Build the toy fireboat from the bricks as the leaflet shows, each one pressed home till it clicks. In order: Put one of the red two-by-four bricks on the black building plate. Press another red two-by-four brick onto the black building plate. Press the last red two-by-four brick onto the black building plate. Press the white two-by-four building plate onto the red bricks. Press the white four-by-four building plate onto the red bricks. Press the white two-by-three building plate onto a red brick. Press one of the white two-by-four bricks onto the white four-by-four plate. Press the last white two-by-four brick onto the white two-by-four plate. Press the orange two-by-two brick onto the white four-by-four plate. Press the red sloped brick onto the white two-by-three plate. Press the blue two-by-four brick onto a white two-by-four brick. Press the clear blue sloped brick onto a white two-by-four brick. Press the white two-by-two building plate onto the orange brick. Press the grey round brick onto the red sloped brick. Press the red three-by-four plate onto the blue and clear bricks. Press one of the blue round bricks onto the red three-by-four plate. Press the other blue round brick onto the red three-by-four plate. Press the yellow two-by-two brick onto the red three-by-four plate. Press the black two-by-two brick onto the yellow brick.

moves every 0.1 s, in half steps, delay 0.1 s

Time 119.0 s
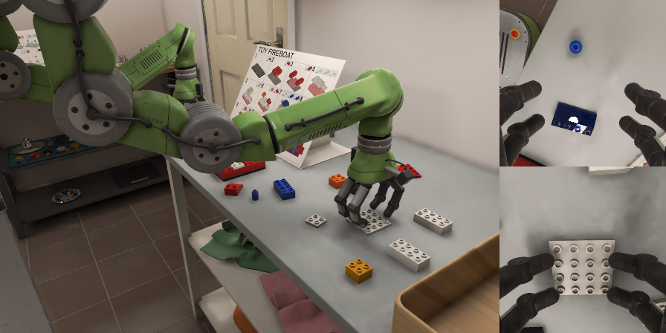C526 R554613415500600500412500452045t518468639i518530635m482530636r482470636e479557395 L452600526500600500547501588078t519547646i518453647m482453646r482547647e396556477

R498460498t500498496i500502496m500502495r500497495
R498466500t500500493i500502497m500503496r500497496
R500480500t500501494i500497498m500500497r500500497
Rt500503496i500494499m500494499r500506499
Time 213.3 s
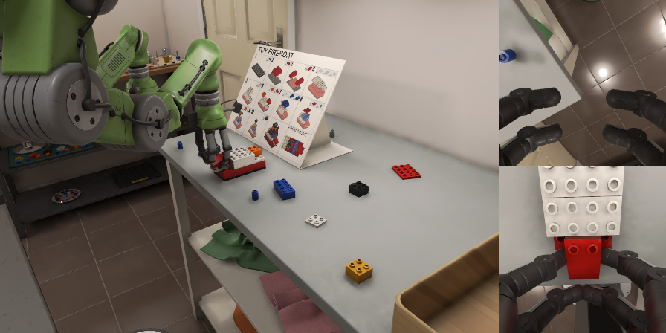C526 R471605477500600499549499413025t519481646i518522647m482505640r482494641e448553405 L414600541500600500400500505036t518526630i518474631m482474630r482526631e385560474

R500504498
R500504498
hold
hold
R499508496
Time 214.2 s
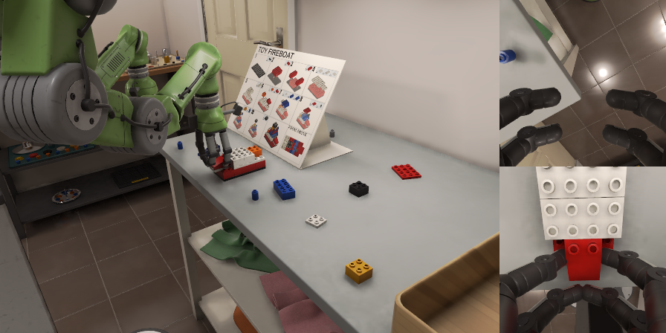C526 R471607477501600500549500413025t519481646i518522647m482505640r482494641e448554404 L414600541500600500400500505036t518526630i518474631m482474630r482526631e385560474

R496528490
R498528490
hold
hold
R497522492t500514495i500479493m500490496r500510496
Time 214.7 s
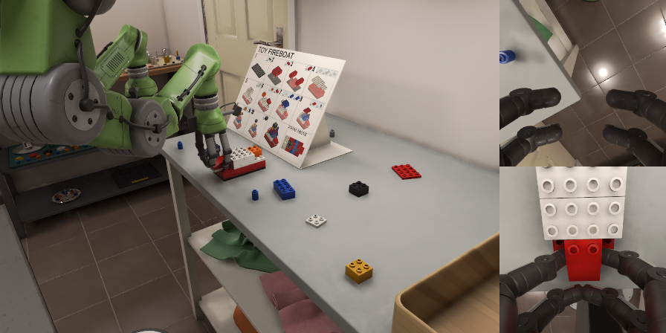C526 R471607477502600501549500413024t519481646i518522646m482505640r482494641e447554404 L414600541500600500400500505036t518526630i518474631m482474630r482526631e385560474

R497514494t500501500i500499500m500499500r500501500
R499508496t500499500i500500501m500501500r500499500
R499504496t500498500i500501500m500501499r500499499
R500496498t500499499i500501500m500502499r500499499
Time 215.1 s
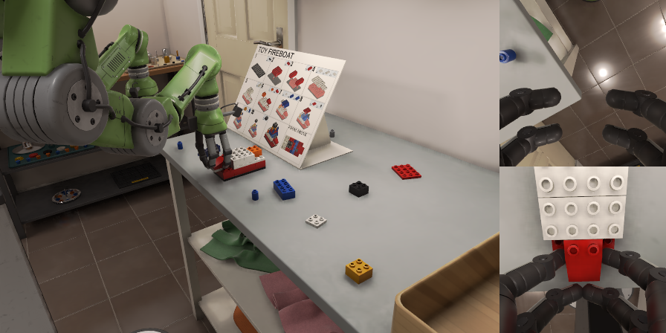C526 R471608477501600499549499413028t519479646i518523647m482506641r482492642e448554404 L414600541500600500400500505036t518526630i518474631m482474630r482526631e385560474

R500494498t500498500i500502500m500502500r500498500
R500494498t500491500i500508500m500515503r500486503
R500494498t500490500i500509499m500519504r500481504
R500494498t500493501i500506500m500519505r500482504
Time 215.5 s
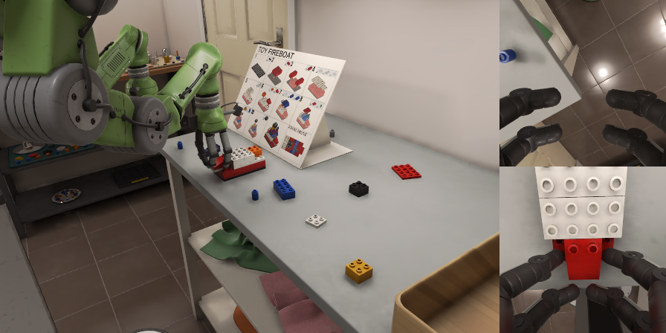C526 R471607477500600499549499413039t519473646i518528647m482514642r482485643e448554404 L414600541500600500400500505036t518526630i518474631m482474630r482526631e385560474

R498488498t500498500i500501500m500512503r500488502
R498470498m500507501r500494501
R501456496500502500500t500501500i500498500m500502501r500498501
R515464490500516500500t500501500
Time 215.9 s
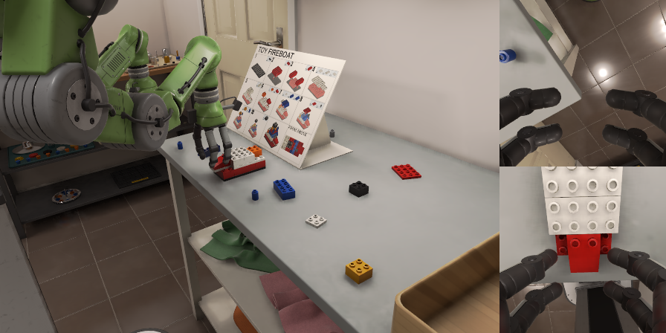C526 R471602477500600499549499413046t519469646i518531647m482529646r482471646e448552405 L414600541500600500400500505036t518526630i518474631m482474630r482526631e385560474

R529480481500534500500
R538492474500546500500
R544496471500550500500m500501500
R546498470500552500500
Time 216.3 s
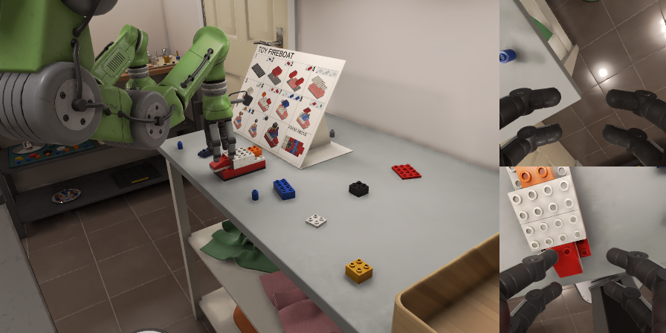C526 R478598472500600500524500403045t519470646i518531647m482529647r482470647e449551403 L414600541500600500400500505036t518526630i518474631m482474630r482526631e385560474

R544500473500552500500
R542500473498550500500
R544498473498550498500
R544500471500552498500
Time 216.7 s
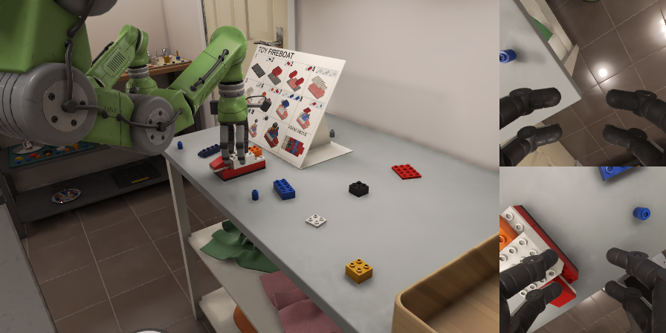C526 R488598467499600499484499401045t519470646i518530647m482530647r482470647e451552402 L414600541500600500400500505036t518526630i518474631m482474630r482526631e385560474

R544500471500552500500
R544500471500550500500
R544500471500550498500
R544502473500552498500
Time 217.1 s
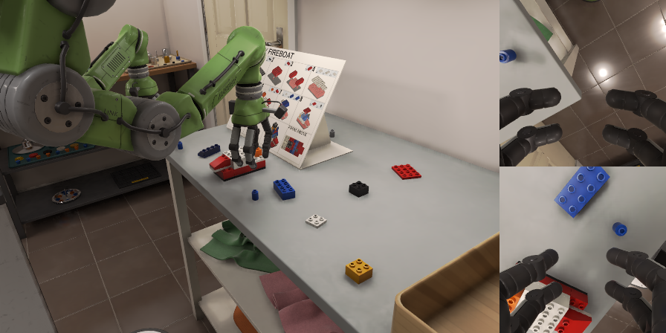C526 R498598460499600500447499415045t519470646i518531647m482530647r482470647e453554401 L414600541500600500400500505036t518526630i518474631m482474630r482526631e385560474

R542506473500552500500
R540512473500550500500
R540516473498550498500
R537518476498548498500
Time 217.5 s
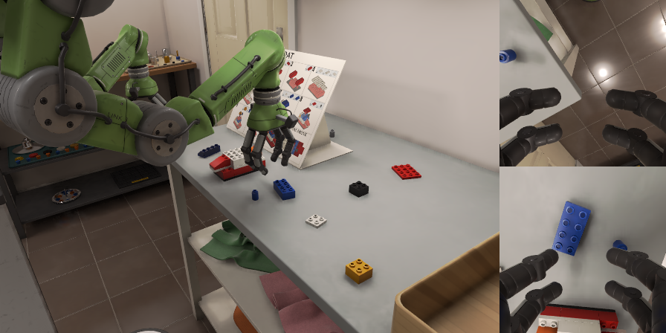C526 R507600455499600500418499442045t519470646i518531647m482530647r482470647e456556401 L414600541500600500400500505036t518526630i518474631m482474630r482526631e385560474

R531522479500544500500
R523520482500534500500
R514514488500522498500
R505506495500512498500
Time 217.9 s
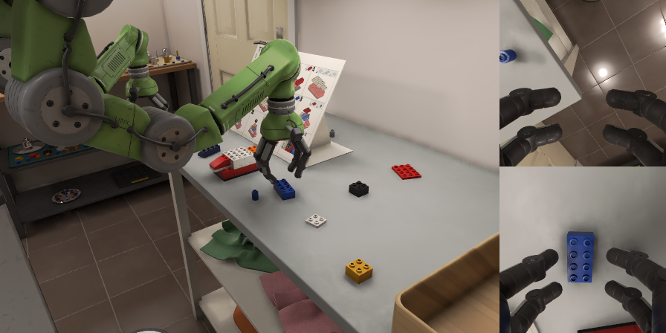C526 R514605451499600500405499469045t519470646i518530647m482530647r482470647e458559401 L414600541500600500400500505036t518526630i518474631m482474630r482526631e385560474

R502500498
hold
hold
R496510503
R495520507502498500500
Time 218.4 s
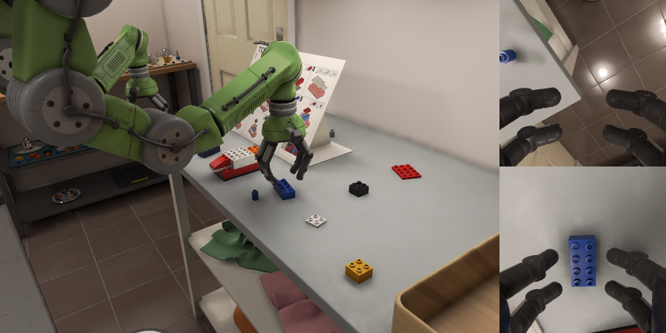C526 R514605450500600500404499472045t519470646i518530647m482530647r482470647e459560401 L414600541500600500400500505036t518526630i518474631m482474630r482526631e385560474

R497526505
R500524500
R500520498
R498516498t500503500i500497500m500497500r500503500
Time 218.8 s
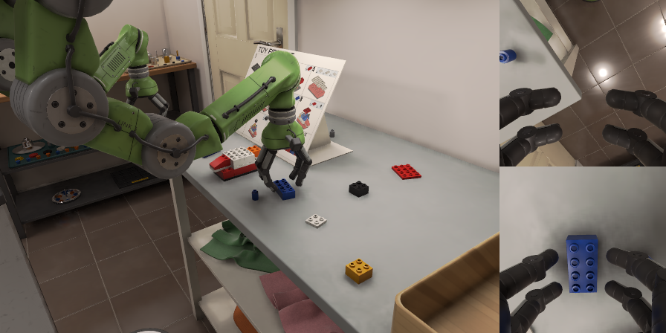C526 R514610451499600500404499472045t519470646i518530647m482530647r482470647e458562400 L414600541500600500400500505036t518526630i518474631m482474630r482526631e385560474

R500510498t500508500i500491500m500491500r500509500
R500506498t500509500i500491500r500508500
Rt500506498i500490497m500490497r500510497
Rt500501500i500498500m500498500r500502500
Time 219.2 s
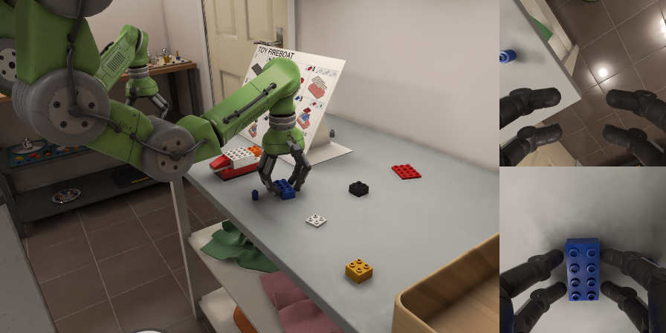C526 R514613451500600500404500472031t519477647i518524647m482524647r482477647e458563400 L414600541500600500400500505036t518526630i518474631m482474630r482526631e385560474

Rt500506498i500491497m500490497r500510497
Rt500516495i500478492m500478492r500523492
Rt500525490i500466484m500466484r500534484
Rt500524490i500466484m500465483r500535483
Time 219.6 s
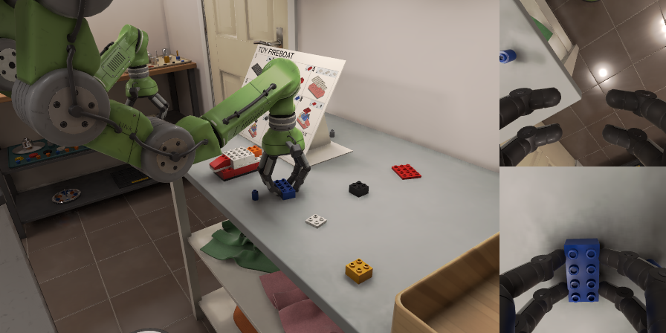C526 R514613451500600500404500472027t519479646i518521646m482522646r482479646e458563400 L414600541500600500400500505036t518526630i518474631m482474630r482526631e385560474

Rm500466483r500534483
hold
R498492498
R498482498
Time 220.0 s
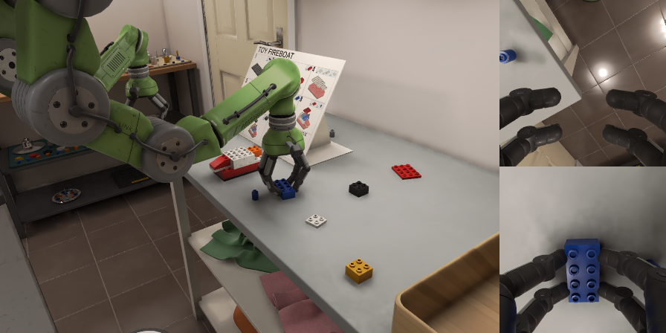C526 R514613451500600500404500472025t519480646i518521646m482521646r482480646e458563400 L414600541500600500400500505036t518526630i518474631m482474630r482526631e385560474

R500468500
R500460500
R500462498
R500470498
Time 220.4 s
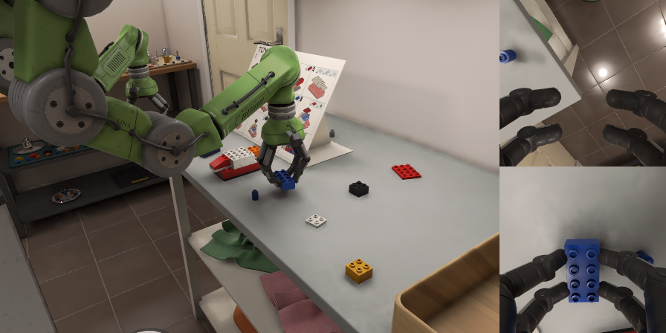C526 R514606452500600501404500472025t519480646i518521646m482521646r482480646e458561401 L414600541500600500400500505036t518526630i518474631m482474630r482526631e385560474

R500484498
hold
R498498498
hold
R496496501
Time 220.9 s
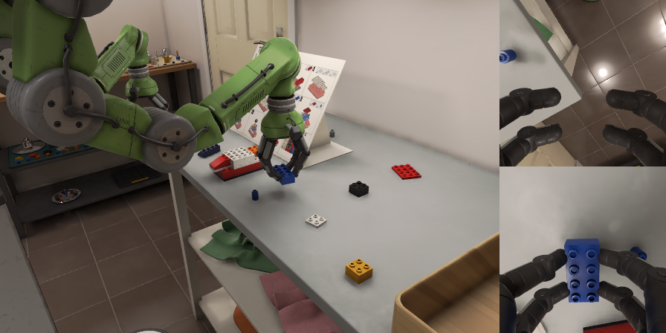C526 R514603451500600500404500472025t519480646i518521646m482521646r482480646e459559401 L414600541500600500400500505036t518526630i518474631m482474630r482526631e385560474

R488482514500496500500
R477466532500492498500
R460466557500488498500
R447476575500486500500
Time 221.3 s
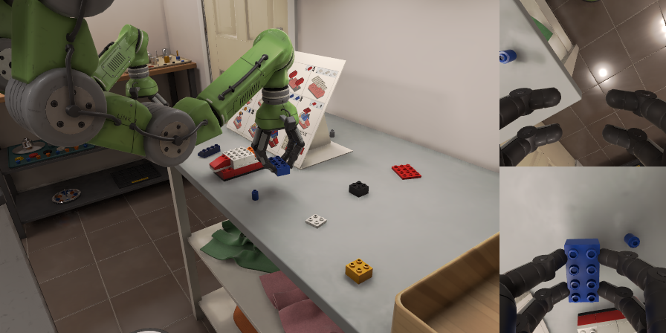C526 R510599457501600500405501468025t519480646i518521646m482521646r482480646e459558402 L414600541500600500400500505036t518526630i518474631m482474630r482526631e385560474

R442486584500486500500
R441494584502486500500
R442496580502486500500
R449498571502488500500
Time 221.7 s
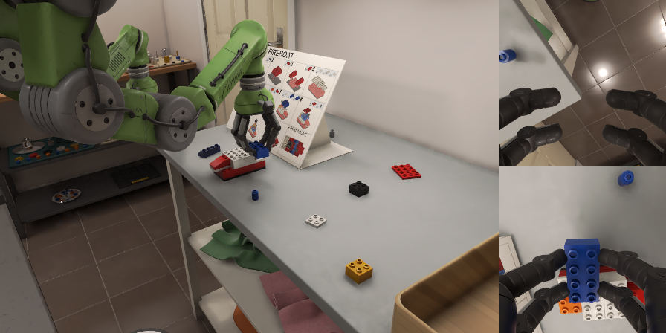C526 R498596475501600500409501458025t519480646i518521646m482521646r482480646e459555411 L414600541500600500400500505036t518526630i518474631m482474630r482526631e385560474

R460498555502490502500
R471498537502492502500
R487498518
hold
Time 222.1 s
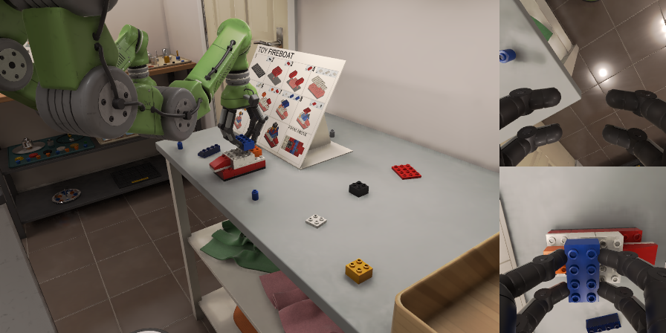C526 R490596487501600500413501451025t519480646i518521646m482521646r482480646e458554419 L414600541500600500400500505036t518526630i518474631m482474630r482526631e385560473

hold
R499500496
hold
R500506498
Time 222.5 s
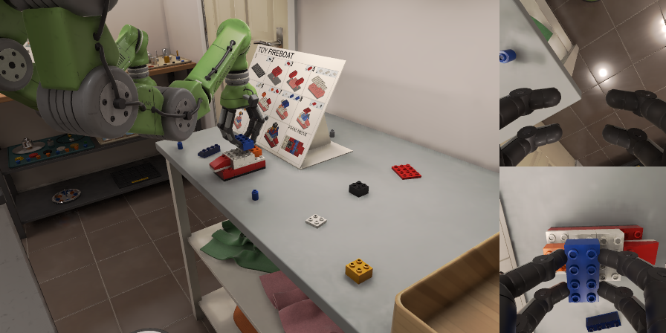C526 R490596487501600501413501451025t519480646i518521646m482521646r482480646e458554420 L414600541500600500400500505036t518526630i518474631m482474630r482526631e385560474

R500512498
R500514498
R500510498502500498500
R500506498
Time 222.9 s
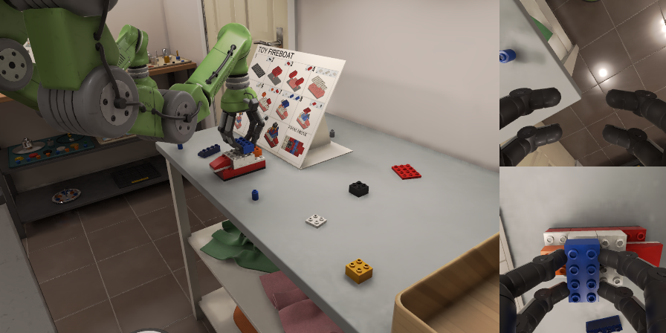C526 R490599487501600501413501451025t519480646i518521646m482521646r482480646e458555419 L414600541500600500400500505036t518526630i518474631m482474630r482526631e385560474

hold
R497502496
R500502498
R500504498
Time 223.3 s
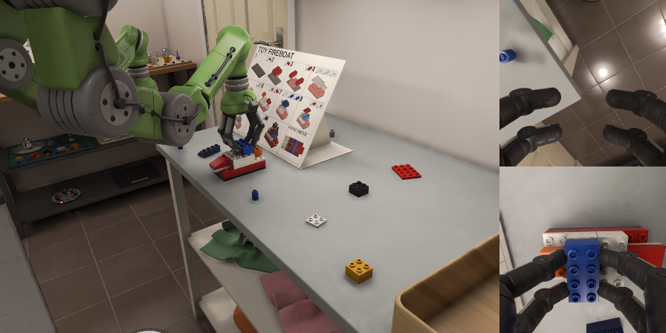C526 R490600487502600501413502451025t519480646i518521646m482521646r482480646e457556419 L414600541500600500400500505036t518526630i518474631m482474630r482526631e385560474

R500504498
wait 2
R499508496
R499514496
R499518496
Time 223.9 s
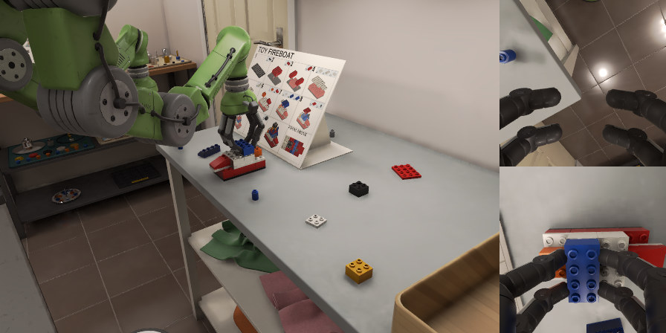C526 R490600487502600501413502451025t519480646i518521646m482521646r482480646e457557419 L414600541500600500400500505036t518526630i518474631m482474630r482526631e385560474

R499522494
R497526494
R497526494
R497528492498500502500
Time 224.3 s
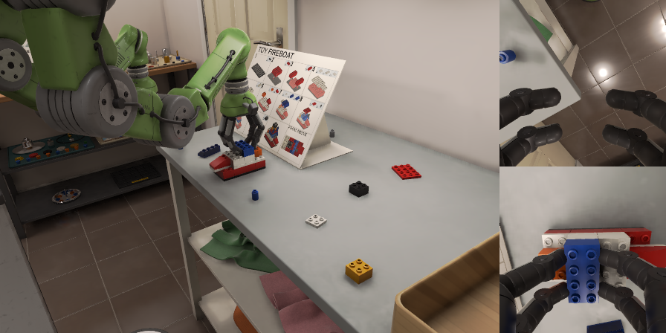C526 R490601487502600502413503451025t519480646i518521645m482521645r482480646e457557419 L414600541500600500400500505036t518526630i518474631m482474630r482526631e385560474

R497532492
R497532492
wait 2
R497526494t500512496i500482494m500482494r500518494
R499518494t500499500i500499500m500499500r500501500
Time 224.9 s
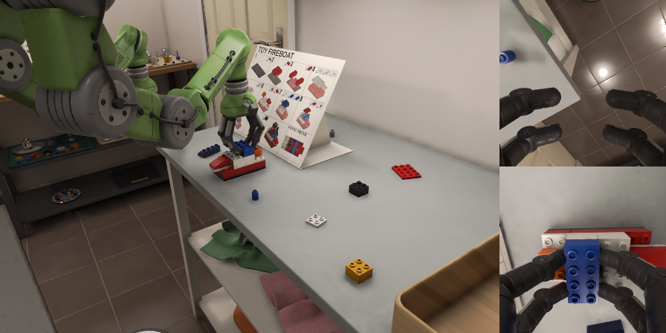C526 R490601487502600502413503451025t519479646i518520645m482520645r482480646e457558418 L414599541500600500400500505036t518526630i518474631m482474630r482526631e385560474

R499512496i500501500m500501500r500499500
R500506498t500499500i500501500m500501500r500499500
R500500498t500499500i500502500m500502500r500499500
R500496498t500498500i500502501m500502501r500498500
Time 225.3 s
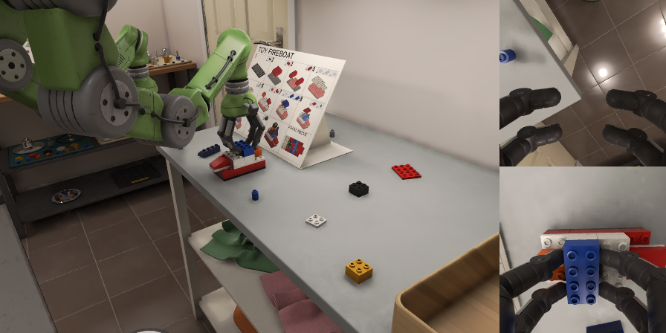C526 R490601487501600501413502451029t519477646i518522645m482522645r482477646e457557419 L414600541500600500400500505036t518526630i518474631m482474630r482526631e385560474

Rt500492500i500508501m500508501r500492500
R498496498t500493500i500508501m500508501r500493500
R498492498
R500488498m500503500
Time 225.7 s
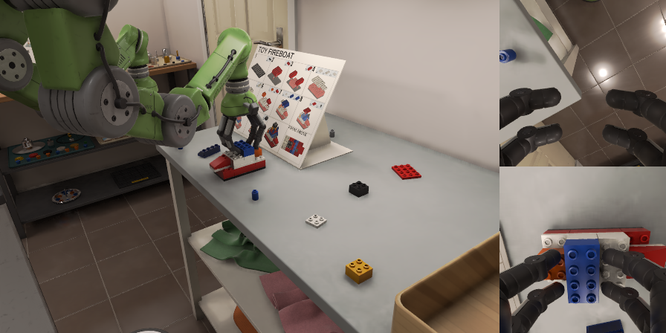C526 R490601487501600501413501451041t519471646i518528646m482528646r482471646e457557419 L414600541500600500400500505036t518526630i518474631m482474630r482526631e385560474

R500476498
R496464501t500497500i500503500m500503500r500496500
R475468524500494500500t500491500i500509500m500509500r500491500
R453480550500488500500t500486500i500514500m500514500r500486500
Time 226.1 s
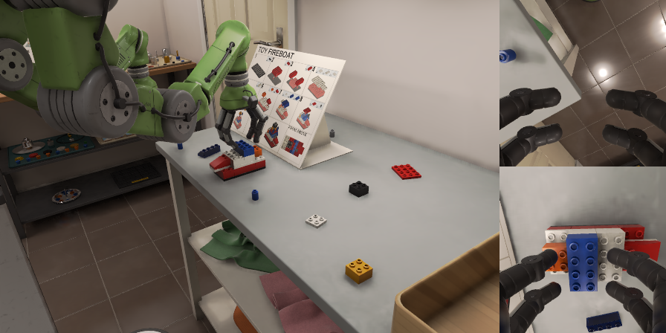C526 R490596488501600501413502452047t519469646i518531646m482531646r482469646e458555420 L414600541500600500400500505036t518526630i518474631m482474630r482526631e385560474

R436490567498486500500t500488500i500512500m500512500r500488500
R429498576498484500500i500508500
R427504578500482502500
R429510574502482502500
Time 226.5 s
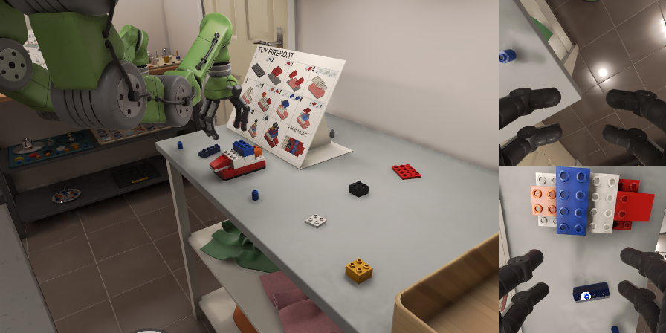C526 R477594502501600499418501442073t519455646i518544646m482544646r482456646e455550430 L414600541500600500400500505036t518526630i518474631m482474630r482526631e385560474

R439528562502484502500e481488548
R451546550502486502500e483494535
R467548534504490501500
R481538519504492499500
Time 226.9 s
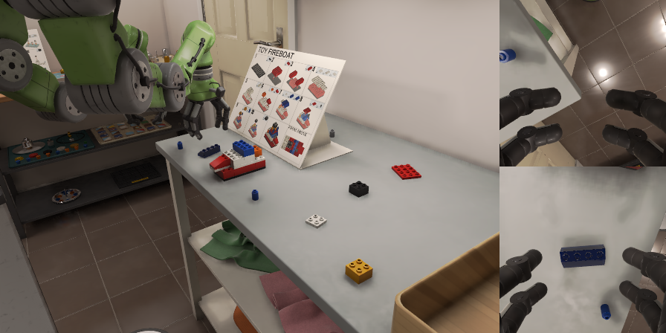C526 R464600516500600499426499433076t519454646i518546646m482545646r482455646e451547442 L414600541500600500400500505036t518526630i518474631m482474630r482526631e385560473

R493520505
R500506498
hold
hold
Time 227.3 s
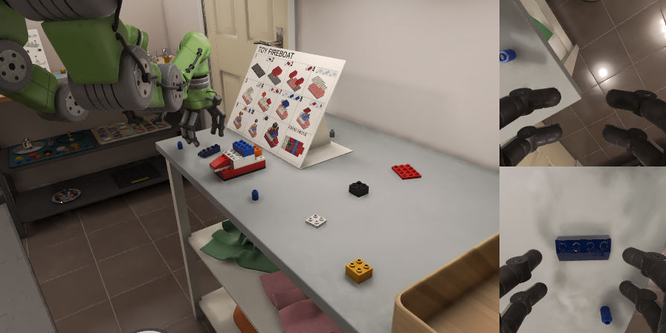C526 R461605519501600500429500430076t519454646i518546646m482545646r482455646e450548443 L414600541500600500400500505036t518526630i518474631m482474630r482526631e385560474

R496510501500500502500
R492520503
R494524501
R498524498
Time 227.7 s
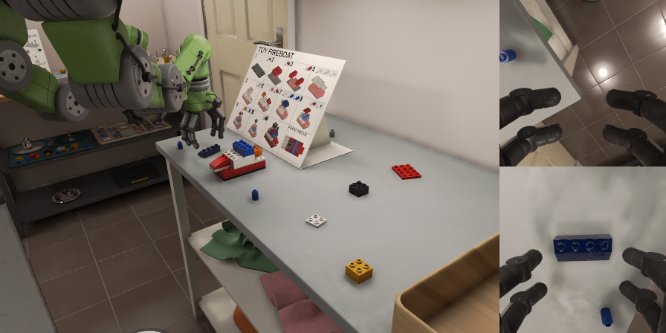C526 R461608520500600500429500430076t519454646i518546646m482545646r482455646e450549444 L414600541500600500400500505036t518526630i518474631m482474630r482526631e385560474

R499522496
R499516496t500504500i500497500m500497500r500503500
R499510496t500509500i500491500m500491500r500509500
R500506498t500513500i500488500m500488500r500512500
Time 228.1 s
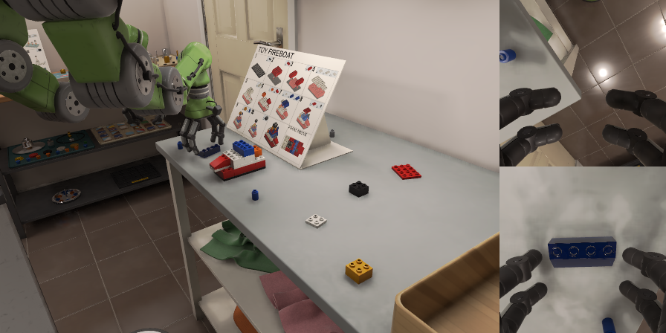C526 R460613520500600500429500430075t519455646i518546646m482545646r482455646e450550443 L414600541500600500400500505036t518526630i518474631m482474630r482526631e385560474

Rt500512500i500488500m500488500r500512500
Rt500500501i500500501m500489500r500511500
Rt500508499i500485498m500489498r500511498
Rt500518496i500471493m500478494r500522494
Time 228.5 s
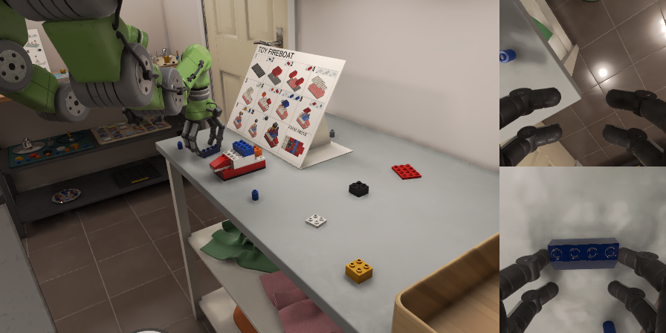C526 R460613520500600500429500430060t519463647i518539647m482532646r482468646e450550444 L414600541500600500400500505036t518526630i518474631m482474630r482526631e385560474

Rt500527492i500460487m500471489r500529489
Ri500462488m500477491r500523491
Rt500531490i500457485m500484493r500516493
Rm500492498r500508498
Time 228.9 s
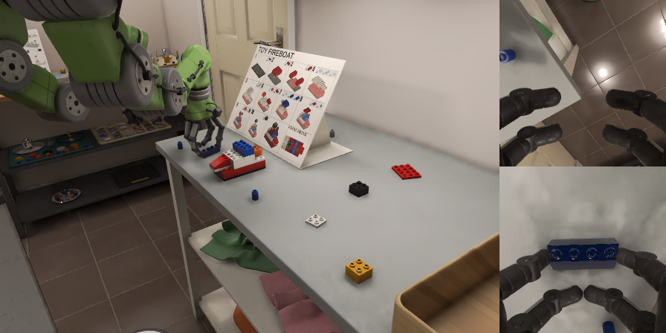C526 R460614520500600500429500430057t519464646i518538646m482506638r482494638e450550443 L414600541500600500400500505036t518526630i518474631m482474630r482526631e385560474

R501492496t499530491m500493498r500507498
R499482496i500458486
R500468498
R500458498t500528492i500460487m500495497r500505497
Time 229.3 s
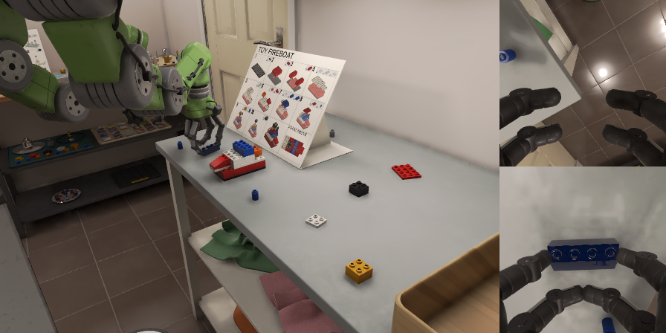C526 R460611520500600500429500430057t518465646i518538646m482506640r482494639e450550443 L414600541500600500400500505036t518526630i518474631m482474630r482526631e385560474

R500460498i500461488m500495498r500505498
R500470498t501527492m500496498r500504498
R500484498
Rt500527493i500462489
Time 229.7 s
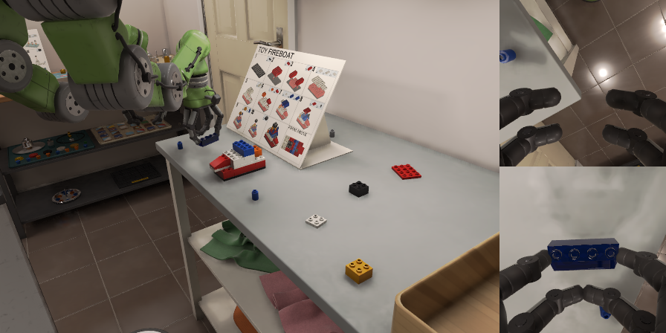C526 R460604520500600500429500430057t518465646i518538646m482506640r482494640e450548443 L414600541500600500400500505036t518526630i518474631m482474630r482526631e385560474

R499496496
hold
hold
R503486491500486500500t500526493m500497499r500503499
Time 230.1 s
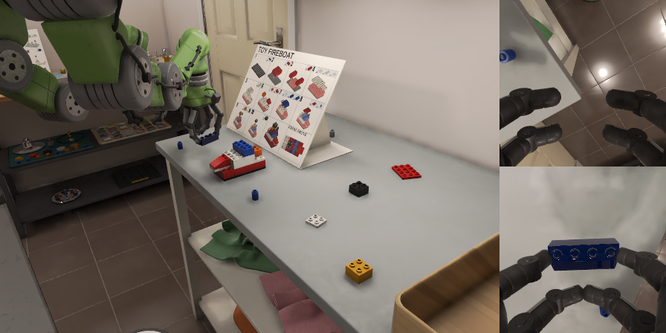C526 R460603520500600500429500430057t518465646i518538647m482506640r482494640e450548443 L414600541500600500400500505036t518526630i518474631m482474630r482526631e385560474

R507470483500472500500
R514460471500462500500i499463489
R516456463500456500500
R521462452500452498500
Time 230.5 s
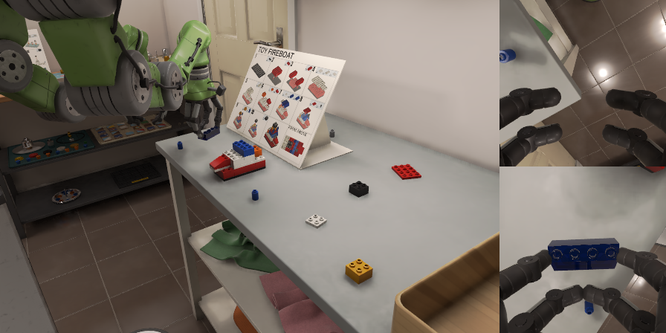C526 R462597516500600500446500416057t518465646i518538647m482506640r482494640e450547441 L414600541500600500400500505036t518526630i518474631m482474630r482526631e385560474

R524472446498450498500t500525494i499463490m500498499r500502499
R525484443498450500500i499464490
R527494443498450500500i499464490
R529498441498450498500i499464490
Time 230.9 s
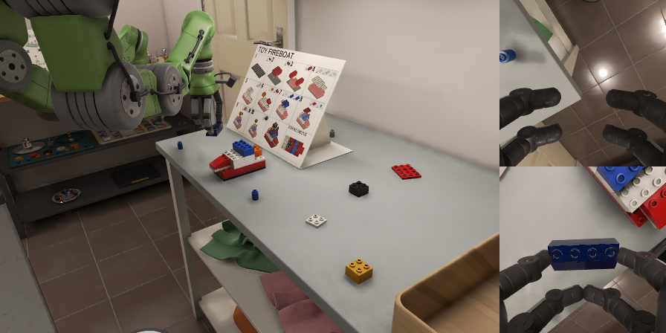C526 R468592504500600501481501402057t518465647i518538647m482507640r482493640e451546432 L414600541500600500400500505036t518526630i518474631m482474630r482526631e385560474

R529500441498450498500
R529500441498452500500
R527500441498452500500t500524493i499465490
R525502443500454498500i499465490m500499499r500501499
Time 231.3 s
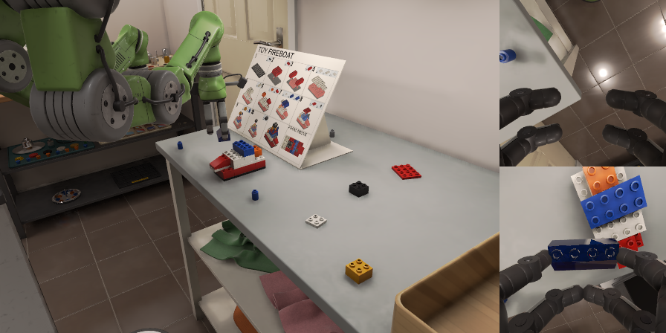C526 R474592492500600500518500402057t518465647i518538647m482507640r482493640e452547421 L414600541500600500400500505036t518526630i518474631m482474630r482526631e385560474

R522502450500458498500i499465490
R518504461498468498500i499464490m500498499r500502499
R512506474498478500500t501525494i498463490m500497499r500503499
R506504485498488500500t501526493i498462489m500496498r500504498
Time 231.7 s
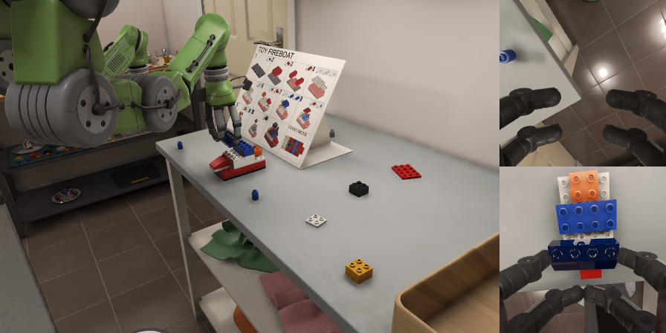C526 R478592482501600500545500411057t518465647i518538647m482507640r482493640e452547412 L414600541500600500400500505036t518526630i518474631m482474630r482526631e385560474

Ri498462489
Ri498463489
Ri498463489m500497499r500503499
Rt499525493i498463489
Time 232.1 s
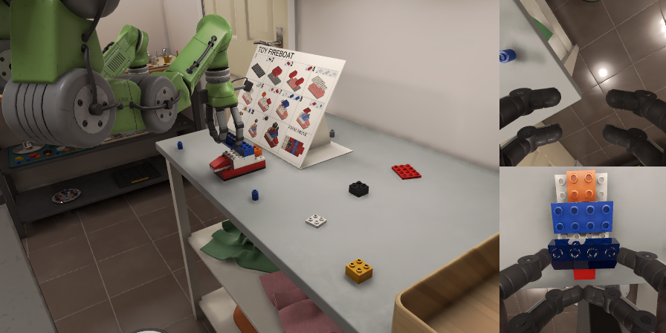C526 R479593481501600500548499412057t519465647i518538647m482506640r482494639e451547411 L414600541500600500400500505036t518526630i518474631m482474630r482526631e385560474

R500502498500500502500i498463489
R500508498499498504500i498463489
R502520498i498463490m500498499r500502499
R502528500i498464490
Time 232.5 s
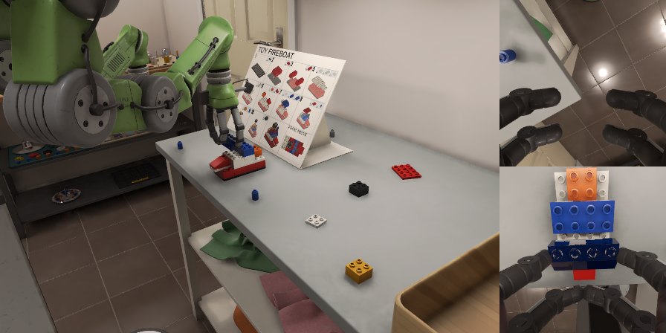C526 R479594481499600499549500413057t518465647i518538647m482507640r482493640e452547412 L414600541500600500400500505036t518526630i518474631m482474630r482526631e385560474

R502524500i498464490
R502514498i498464490
R502506498i498464490
R500504498i498464490
